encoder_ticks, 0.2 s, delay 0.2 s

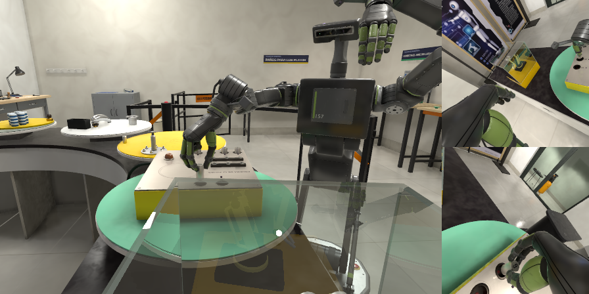R joints 88 16 -66 40 40 -82 55, 721 -254 232, 0 0 -100, 81 -58 0, 14, tips 15 32 124, 24 60 124, 6 61 125, -10 43 56, -22 42 51. L joints 131 28 -85 86 93 -97 59, 477 96 503, 0 0 -100, -100 0 0, 96, tips 15 12 123, 21 -106 124, 4 -106 125, -13 -107 122, -28 -104 102. Torso joints 378. Base. Camera 1272 104 464, -85 -46 -27, -47 88 0
3044,2233,1295,2504,2500,1120,2678,14,15,32,124,24,60,124,6,61,125,-10,43,56,-22,42,51,3538,2363,1085,3026,3106,940,2716,96,15,12,123,21,-106,124,4,-106,125,-13,-107,122,-28,-104,102,378,0,0,2048

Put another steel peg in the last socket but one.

3028,2244,1267,2522,2514,1138,2702,0,16,44,120,23,56,123,6,53,122,-10,43,56,-21,42,51,3537,2364,1085,3030,3105,940,2718,96,15,12,123,21,-106,124,4,-106,125,-13,-107,122,-28,-104,102,379,0,0,2048
